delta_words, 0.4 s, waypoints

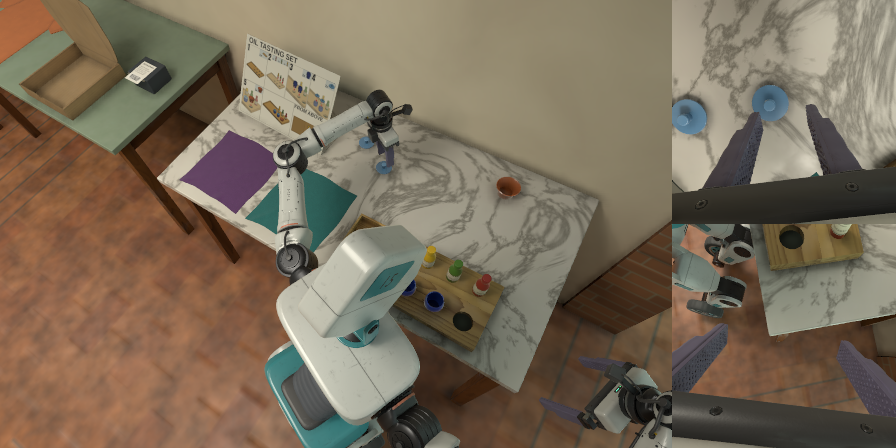R 454 1026 144, -26 91 33, 78 0 63, 128. L 97 1147 893, 11 99 3, 42 -2 -91, 51. Base. Camera 1246, -6 87 48, 100 6 0

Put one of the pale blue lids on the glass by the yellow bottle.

R right 0 L down 17 away 23 tipaway 1 ccw 6 tipleft 1 B500500500
